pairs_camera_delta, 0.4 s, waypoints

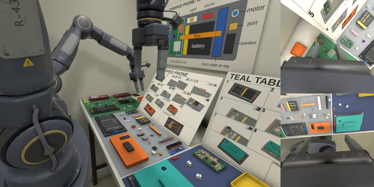R 22 -62 412, -3 96 27, 50 25 -83, 110. L 0 -23 912, 20 97 14, -49 23 -84, 51. Base. Camera 348, 3 -96 -28

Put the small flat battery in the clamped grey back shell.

R: position x=+0 y=+0 z=+0 | L: position x=+14 y=+63 z=+55 rotation rx=+0.3 ry=-0.3 rz=-0.1 | base forward=+0 left=+0 turn_left=+0.0
